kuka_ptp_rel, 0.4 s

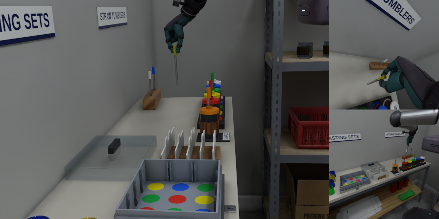R joints -37 90 -80 107 122 54 -50, 565 -162 246, 0 0 -100, 85 -52 0, 2, tips 15 34 124, 16 57 126, 7 44 66, -10 42 58, -22 41 53. Torso joints 898. Base. Camera 373 1251 385, 16 -95 -25, -99 -16 -5

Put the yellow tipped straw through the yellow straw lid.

PTP_REL {A1 -13.87, A2 -3.10, A3 -1.27, A4 16.27, A5 -1.54, A6 -0.19, A7 1.19}
GRIP(0.0)
SET_torso({t1 2.0})
